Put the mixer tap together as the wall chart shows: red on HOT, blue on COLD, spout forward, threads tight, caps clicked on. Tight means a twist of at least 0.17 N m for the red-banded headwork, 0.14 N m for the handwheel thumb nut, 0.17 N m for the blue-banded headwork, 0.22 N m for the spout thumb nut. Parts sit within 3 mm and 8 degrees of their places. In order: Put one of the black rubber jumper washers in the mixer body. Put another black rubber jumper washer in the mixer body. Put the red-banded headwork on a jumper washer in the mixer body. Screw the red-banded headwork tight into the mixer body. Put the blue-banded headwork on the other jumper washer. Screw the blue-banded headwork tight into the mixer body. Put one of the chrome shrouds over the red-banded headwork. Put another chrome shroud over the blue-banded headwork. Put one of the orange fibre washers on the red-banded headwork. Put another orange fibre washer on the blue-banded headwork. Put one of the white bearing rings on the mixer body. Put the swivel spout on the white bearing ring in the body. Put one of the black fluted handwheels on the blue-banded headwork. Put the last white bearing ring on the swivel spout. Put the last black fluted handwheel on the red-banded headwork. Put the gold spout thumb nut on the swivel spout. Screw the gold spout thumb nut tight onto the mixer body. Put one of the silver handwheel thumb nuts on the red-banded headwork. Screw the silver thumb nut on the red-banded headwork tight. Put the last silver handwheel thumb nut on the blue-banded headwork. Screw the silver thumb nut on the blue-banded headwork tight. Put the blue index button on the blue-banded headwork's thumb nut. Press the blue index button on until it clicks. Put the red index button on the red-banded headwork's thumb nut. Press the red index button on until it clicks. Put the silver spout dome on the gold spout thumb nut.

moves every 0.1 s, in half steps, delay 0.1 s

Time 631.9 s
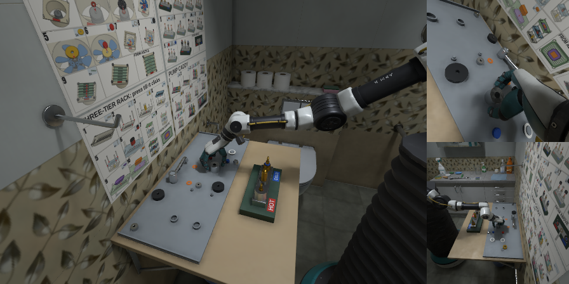C533 R499650432500600500402500483053t515513624i524581625m506581625r490540566l479539559e595579410

Rt500504500i500495500m500495500
Rt500504500i500495500m500495500
Ri500495500m500495500
Rt500504500i500495500m500495500
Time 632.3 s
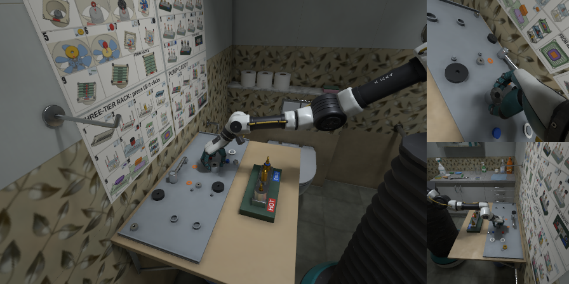C533 R499649432500600500402500483040t515519624i524574625m506574625r490540566l479539559e595579410

Rt500504500i499495500m500495500
Rt500499500i499499500m500499500
Rt500506499i499497499m500498499
Rt501513498i499494499m500495498r500500497l500500498
Rt502519496i499492498m500493497
Rr500500497l501500497
